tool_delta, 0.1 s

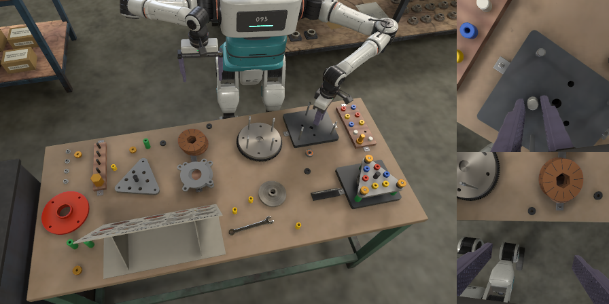R -101 917 938, 0 100 0, -100 0 -6, 128. L 393 1116 883, 0 100 0, -59 0 -81, 25. Base. Camera 1157, 0 84 54, 100 0 0

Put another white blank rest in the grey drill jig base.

R500500500 L502499466500500501500 B500500500
